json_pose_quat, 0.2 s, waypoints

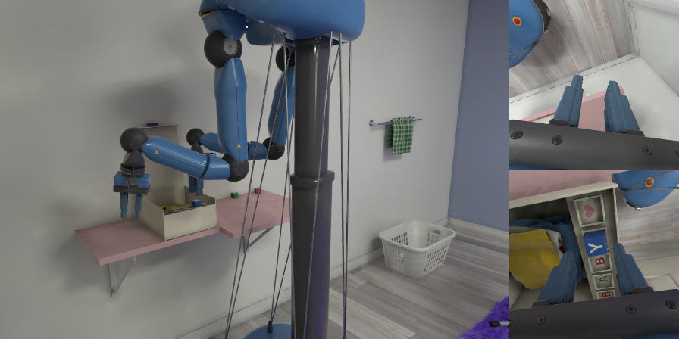R 386 37 161, 2 5 -100, -94 33 0, 47. L 263 456 211, 19 0 -98, 75 64 15, 30. Base. Camera -609 1116 556, 53 -82 -21, -84 -54 -1
{"right": {"position": [0.386, 0.037, 0.161], "rotation": [0.021, -0.579, 0.815, 0.014], "gripper": 0.047}, "left": {"position": [0.263, 0.456, 0.211], "rotation": [0.088, 0.421, 0.902, 0.041], "gripper": 0.030}, "base": [0.000, 0.000, 0.000]}

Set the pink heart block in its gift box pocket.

{"right": {"position": [0.386, 0.036, 0.161]}, "base": [0.000, 0.000, 0.001]}
